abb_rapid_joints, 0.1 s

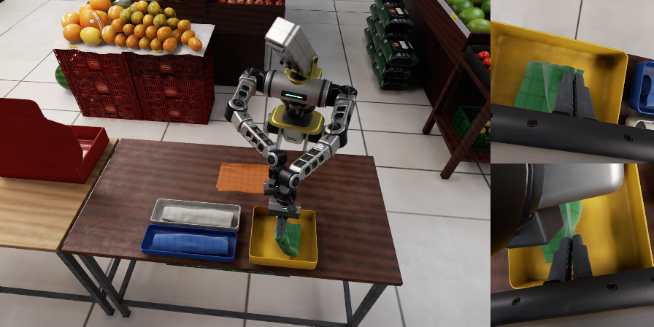R joints 97 -2 -104 57 -98 51 -130, 628 92 117, 53 27 -80, 31 -94 -11, 4. L joints 95 4 -106 32 -93 61 46, 718 117 119, 51 6 -86, 20 -98 6, 2. Torso joints 339. Base. Camera 1373 216 1159, -65 -23 -72, -34 94 0
T_ROB_R: MoveAbsJ [96.9,-1.9,-104.5,56.9,-98.4,51.1,-130.0], vmax, fine, tool0;
T_ROB_R: g_MoveTo 4.5;
T_ROB_L: MoveAbsJ [94.9,3.5,-105.7,32.2,-93.3,61.0,45.7], vmax, fine, tool0;
T_ROB_L: g_MoveTo 2.2;
Set_torso [338.5];
Set_base [0.0,0.0,0.0];

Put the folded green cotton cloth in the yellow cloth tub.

T_ROB_R: MoveAbsJ [96.7,-1.3,-105.3,58.0,-99.7,50.5,-128.6], vmax, fine, tool0;
T_ROB_R: g_MoveTo 6.1;
T_ROB_L: MoveAbsJ [94.2,3.7,-105.7,32.9,-93.7,59.2,46.4], vmax, fine, tool0;
T_ROB_L: g_MoveTo 0.0;
